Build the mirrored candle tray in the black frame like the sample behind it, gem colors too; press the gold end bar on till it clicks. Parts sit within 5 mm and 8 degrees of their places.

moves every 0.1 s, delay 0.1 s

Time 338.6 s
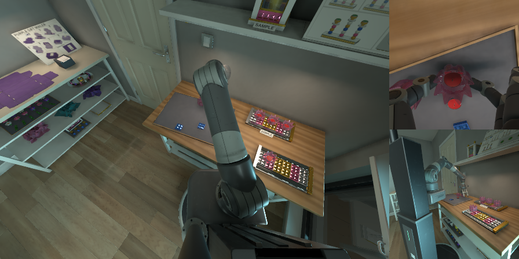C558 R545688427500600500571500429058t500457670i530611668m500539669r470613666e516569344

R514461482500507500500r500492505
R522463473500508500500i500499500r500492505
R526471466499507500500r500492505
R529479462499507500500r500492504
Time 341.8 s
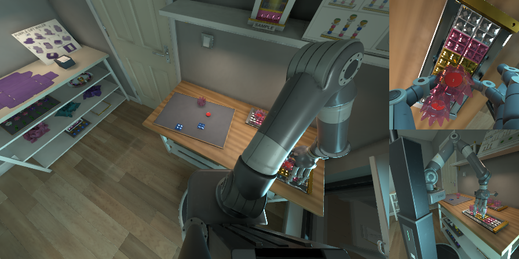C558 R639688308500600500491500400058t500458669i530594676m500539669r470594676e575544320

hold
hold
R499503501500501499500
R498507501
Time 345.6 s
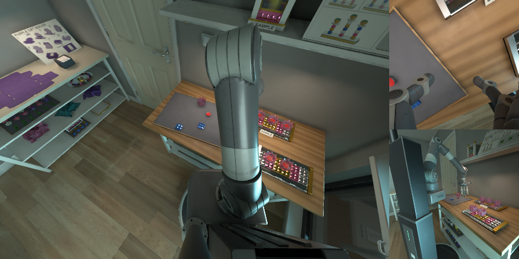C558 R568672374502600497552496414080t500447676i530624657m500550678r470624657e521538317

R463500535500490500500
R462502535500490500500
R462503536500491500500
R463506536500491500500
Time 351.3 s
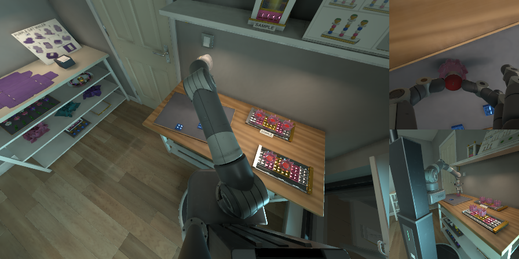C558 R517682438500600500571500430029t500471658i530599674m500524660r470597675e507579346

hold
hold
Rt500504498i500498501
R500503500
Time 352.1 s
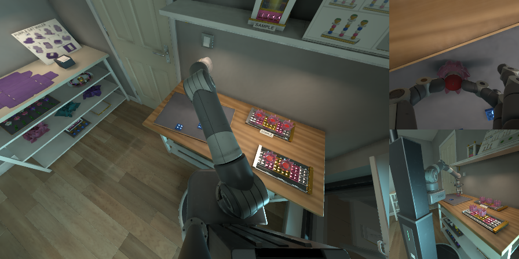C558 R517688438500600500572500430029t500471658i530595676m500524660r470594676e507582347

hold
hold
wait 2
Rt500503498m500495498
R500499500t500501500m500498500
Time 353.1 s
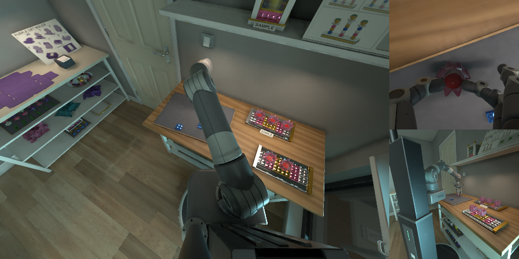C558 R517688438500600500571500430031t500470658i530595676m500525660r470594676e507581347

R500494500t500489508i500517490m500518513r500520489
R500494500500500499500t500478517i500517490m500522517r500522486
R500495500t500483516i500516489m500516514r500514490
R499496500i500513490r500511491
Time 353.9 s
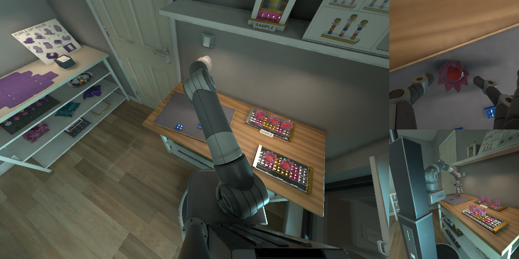C558 R517684438501600500571500430081t500446677i530623658m500551678r470624657e507580346

R500504500
R500506500
R500508500
R500510500
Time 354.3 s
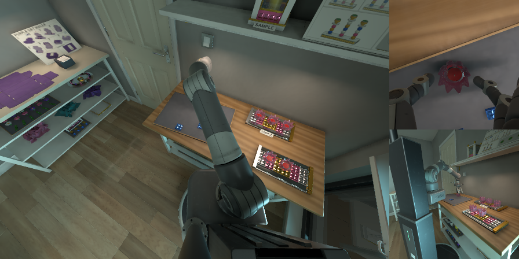C558 R516687439501600500571500430081t500447676i530625657m500551678r470625657e507582347

R500511500
R500510500
R500509500
R500508500
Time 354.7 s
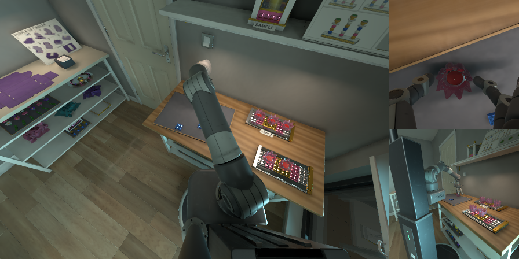C558 R516691439501600500571500430081t500447676i530625657m500551678r470625657e507584348

R500505500
R500503500
hold
hold
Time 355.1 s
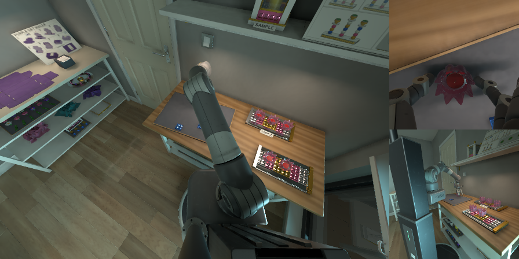C558 R516693439501600500571500430081t500447676i530625657m500551678r470625657e507585348

hold
Rt500505499m500495499
hold
Rt500505498m500495497
Rt500505495m500494492
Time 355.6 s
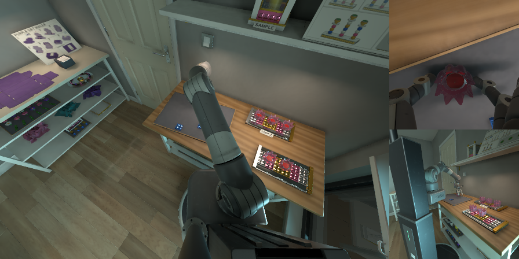C558 R516693439501600500571500430071t500451675i530625657m500546677r470625657e507585348

Rt500506493m500495493
Rt500505493m500495493
Rt500504492m500501501
Rt500503498m500498500
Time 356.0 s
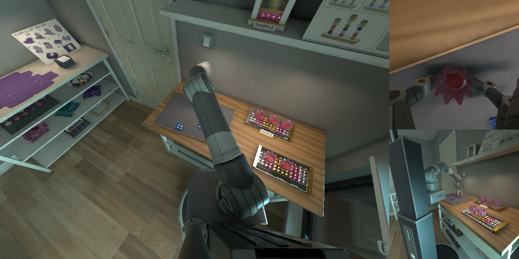C558 R516694439501600500571500430061t500457667i530625657m500542670r470625657e507585348

Rt500503502i500497502m500492499r500498502
Rt500504503i500493506m500485496r500493506
R501495500t500506502i500493506m500485497r500492507
R501486499t500509498i500492506m500488496r500492506
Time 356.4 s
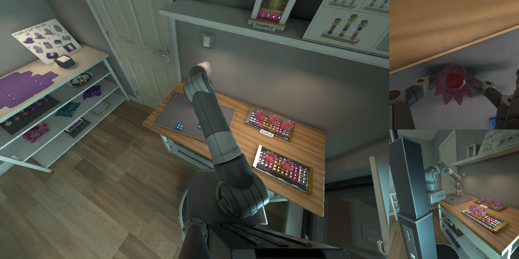C558 R516693438501600500571500430059t500456670i530619662m500538670r470619662e507585348

R502474497500502500500t500510497i500492506r500492506
R505464494500504500500i500492506r500492506
R513460487500505500500i500492505r500492505
R522462479500505500500t500508498i500492505r500493504
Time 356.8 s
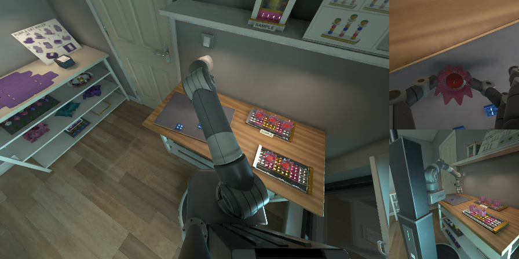C558 R519679435500600501568500427058t500457669i530609669m500539669r470610669e507574343

R529468472500506500500i500493504r500496502
R532475467499506500500i500492504r500494503
R535482464499506500500r500493504
R537488463499506500500i500494503
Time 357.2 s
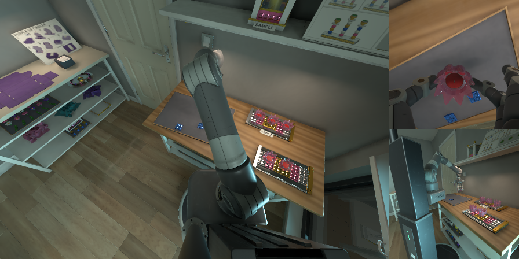C558 R533667422500600501561501421058t500457669i530600674m500539669r470602673e510558334

R538493462499506500500i500495502r500495502
R538496463499506500500
R537498463499506499500
R538499462499506499500r500498501
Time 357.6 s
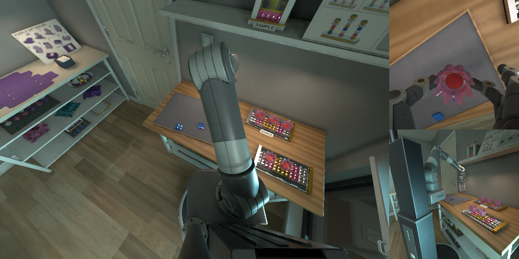C558 R550665405500600501553501415058t500457669i530595676m500539669r470597675e515548326

R538499462499506500500
R539499462499507500500
R537500463499506500500
R537499462499506499500
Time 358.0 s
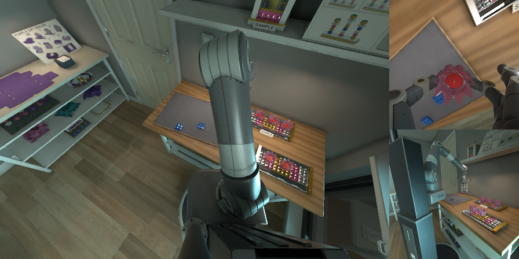C558 R567665388500600501545501411058t500457669i530595676m500539669r470595676e521540320

R537499462499506499500
R538499463500506500500
R538500463500506500500
R538500462499506500500
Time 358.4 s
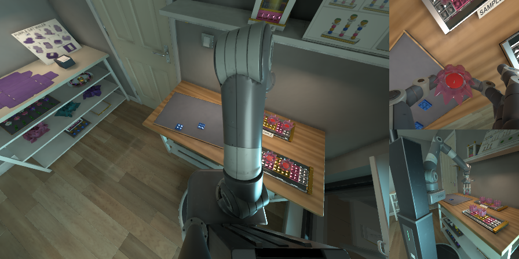C558 R584665371500600501536501407058t500457669i530595676m500539669r470595676e529535316

R537499463499506499500
R537499463499506499500
R537499462499506500500
R538499462500506500500
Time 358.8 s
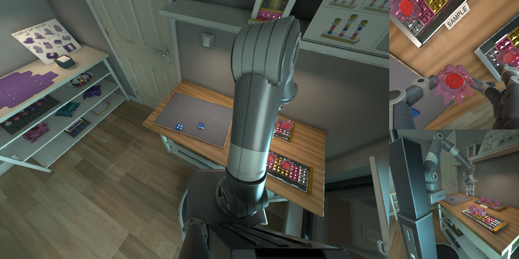C558 R601665355500600500527500404058t500457669i530595676m500539669r470595676e538533313

R538500462500506500500
R537499463499507499500
R537499463499507499500
R537500462500506500500
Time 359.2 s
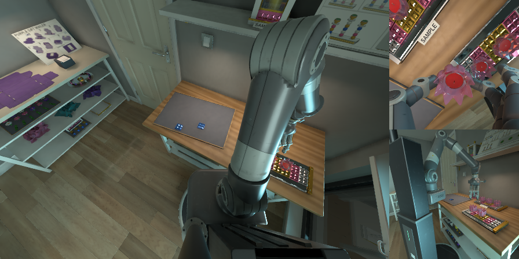C558 R618665338500600500518500402058t500457669i530595676m500539669r470595676e547532312

R538500462500506500500
R538499463499506499500
R537499463499506499500
R537501463500506500500
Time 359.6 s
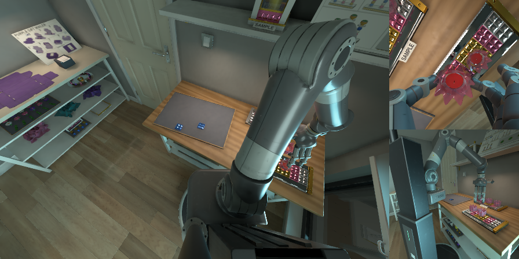C558 R635665321500600500509500400058t500457669i530595676m500539669r470595676e559534313

R537504462500506500500
R537508463500506499500
R535514465500506499500
R532522468500506500500
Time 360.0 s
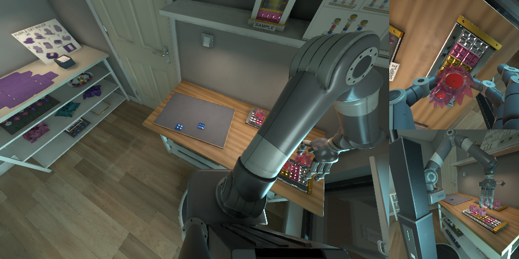C558 R652670305500600500499500400058t500457669i530595676m500539669r470595676e574540314

R526529474500506499500
R517534483500505499500
R508531491499504499500
R503523497499503499500
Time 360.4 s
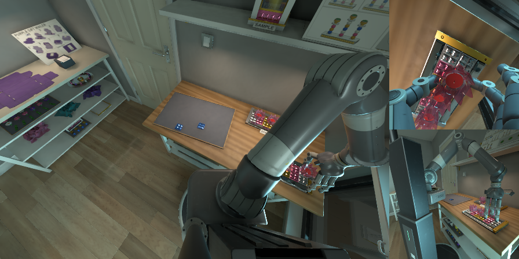C558 R660684296499600500491500400058t500457669i530595676m500539669r470595676e588550317

R500514500
hold
R500500500
hold
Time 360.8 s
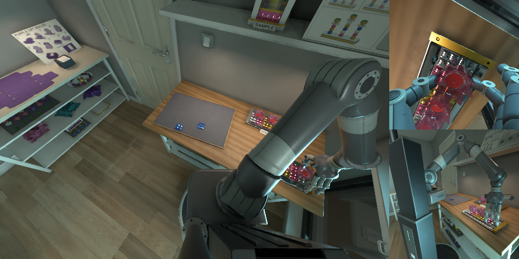C558 R660687296500600500490500400058t500457669i530595676m500539669r470595676e590552318

hold
R499504501501501500500
R499508501501502500500
R500508501
R500506501
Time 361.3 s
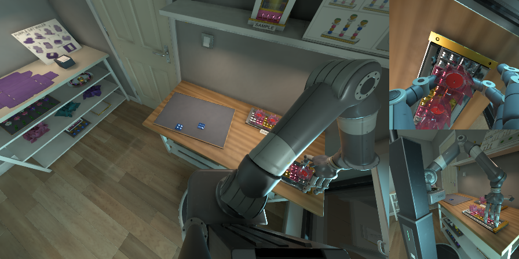C558 R660690296500600500488500401058t500457669i530595676m500539669r470595676e592553318

hold
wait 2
R500499500
hold
R500500500
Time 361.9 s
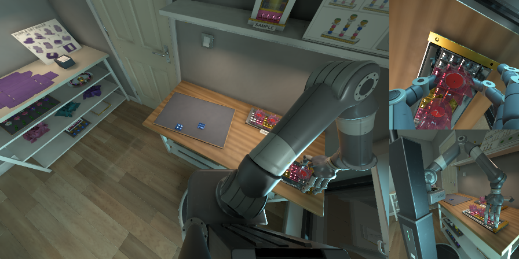C558 R660691297500600500488501401060t500457669i530595676m500540669r470595676e592553318

hold
Rt500505499m500493499
Rt500501500m500499500
Rt500499502m500501502
Rt500498504m500502504
Rt500498506m500503507
Rt500495506i500505497m500506508r500505497
Rt500487504i500516492m500513505r500517491
R500500500i500517491r500520489
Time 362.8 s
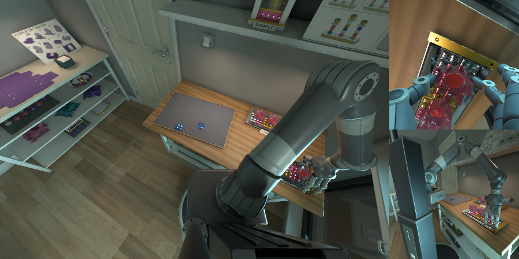C558 R660691297500600501488501401072t500452676i530598675m500546677r470598675e592553318

Rt500492500i500519488r500518488
Ri500514489m500503500r500511491
R503500500i500511491r500505496
R509501499r500506495
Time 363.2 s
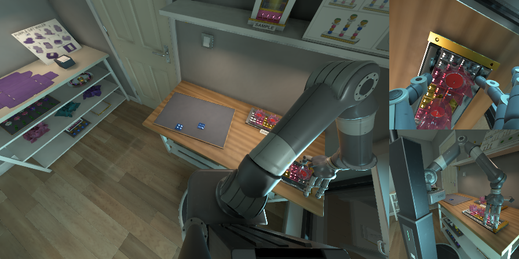C558 R660691297500600501488501401090t500442676i530619661m500555678r470615665e592554318

R514502496500502500500r500504496
R518502493500507500500i500502499r500505496
R518500492500512500500
R513500491500515500500r500504497
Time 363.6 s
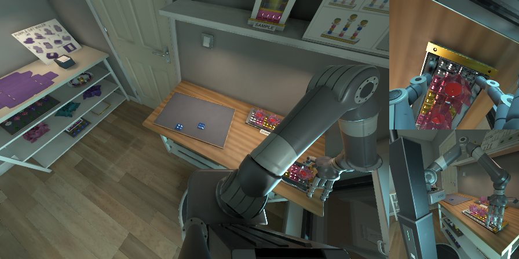C558 R667691295500600500481500402091t500442676i530625657m500555678r470618663e597558319

R510500490500515500500r500505496
R508501491500514500500r500504496
R508501493500512499500
R506503494500509499500r500503497
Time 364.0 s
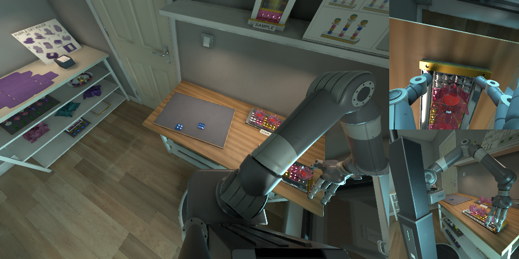C558 R672692291500600500460500409091t500442676i530625657m500555678r470622660e600562320

R503503496500506500500r500503497
hold
hold
R500502500
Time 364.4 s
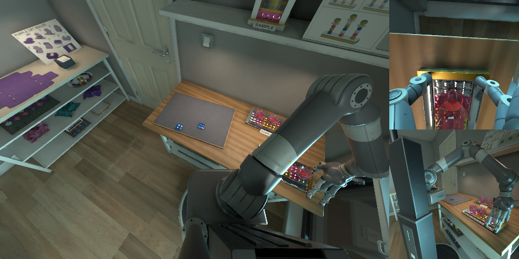C558 R673692289500600500453500412091t500442676i530625657m500555678r470621661e601563320

R500505500r500503497
R500506500
R500506500
R500508500r500503497
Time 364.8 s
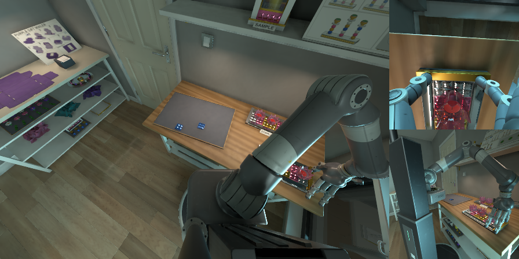C558 R673694289500600500453500412091t500441676i530625657m500556678r470619662e602564320

R500511500
R500513500m500501501r500503497
R499514500t500501500r500503497
R500514500r500503497
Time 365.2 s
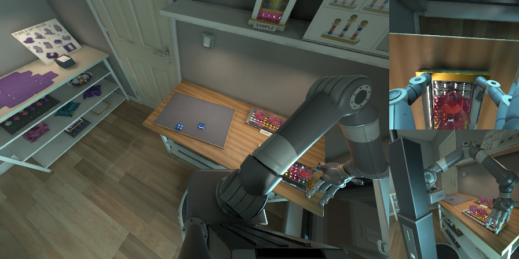C558 R674694289500600500453500412091t500441676i530625657m500555677r470617663e602564320

hold
Rr500505496
hold
R499512500t500502500m500501503r500506495
R499503500m500502503r500505496
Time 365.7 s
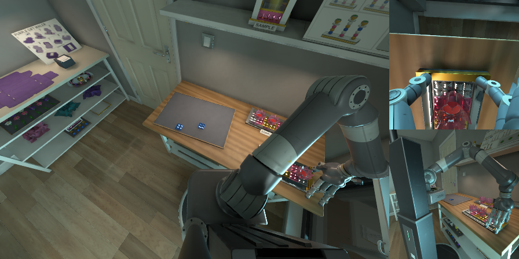C558 R674694289500600500453500412091t500441676i530625657m500556677r470620662e602565320

R499490500r500504496
R499472500t500501500
R498457499t500500501m500500499
R491453498m500499499
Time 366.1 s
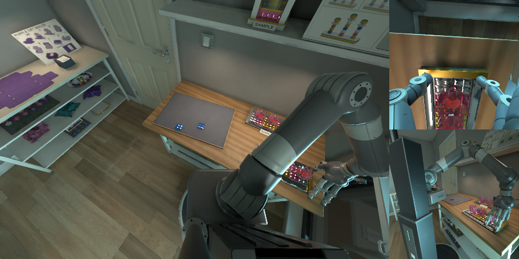C558 R673685289500600500453500412092t500442676i530625657m500558679r470623658e596558319

R482455496t500499500m500499499r500501499
R473462495
R467472494
R471481495
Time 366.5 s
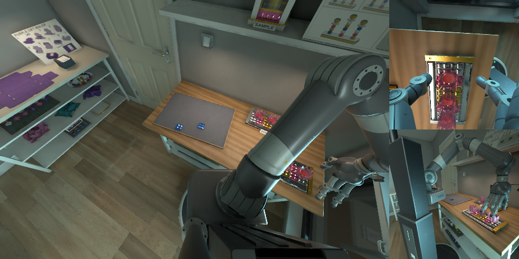C558 R664667287501600501453501412091t500442676i530625657m500556678r470625657e583544315

R478488496
R488494498
hold
hold
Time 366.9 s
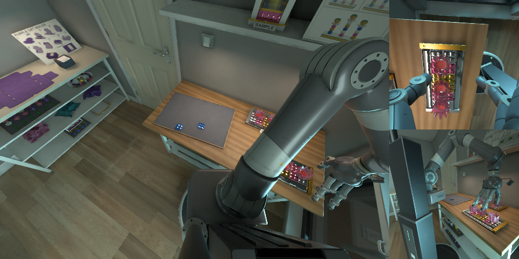C558 R656663286501600501453501412091t500441676i530625657m500556678r470625657e577540313

hold
hold
hold
hold
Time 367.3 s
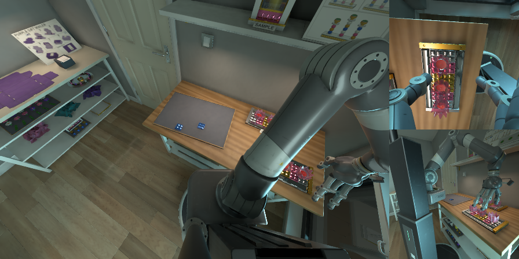C558 R656663286500600500453500412091t500441676i530625657m500556678r470625657e577540313

hold
hold
hold
hold
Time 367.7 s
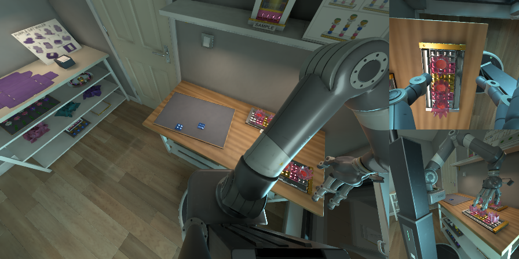C558 R656663286500600500453500412091t500441676i530625657m500556678r470625657e577540313

hold
hold
hold
hold
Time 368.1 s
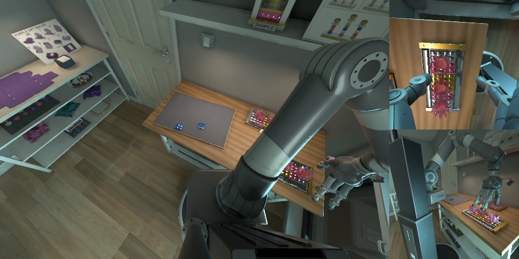C558 R656663286500600500453500412091t500441676i530625657m500556678r470625657e577540313

done
